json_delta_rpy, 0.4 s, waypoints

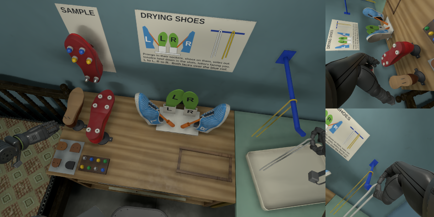R 426 -604 1322, 50 -2 -87, 87 -4 50, 0, tips 15 30 91, 16 43 92, 6 37 54, -9 35 48, -18 35 44. L 444 385 1092, 58 28 -77, -43 90 0, 81, tips 12 10 103, 18 -89 104, 3 -90 105, -11 -90 102, -23 -87 86. Base. Camera 151 -151 1953, 47 4 -88, 9 -100 1

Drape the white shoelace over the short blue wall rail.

{"right": {"position": {"x": 54.6, "y": -2.1, "z": -8.4}, "rotation": {"roll": -0.3, "pitch": 1.6, "yaw": 0.1}, "thumb": {"thumb_x": 0.1, "thumb_y": 4.3, "thumb_z": -2.1}, "index": {"index_x": 1.0, "index_y": -5.0, "index_z": -3.1}, "middle": {"middle_x": 0.0, "middle_y": 0.0, "middle_z": 0.2}, "ring": {"ring_x": -0.1, "ring_y": 0.0, "ring_z": -0.1}, "little": {"little_x": 0.4, "little_y": 0.1, "little_z": -0.6}}, "left": {"index": {"index_x": 0.1, "index_y": 0.6, "index_z": 0.0}, "middle": {"middle_x": 0.0, "middle_y": -0.2, "middle_z": 0.0}, "ring": {"ring_x": 0.1, "ring_y": 0.0, "ring_z": 0.0}}, "base": {"forward": 0.0, "left": -0.1, "turn_left": 0.0}}
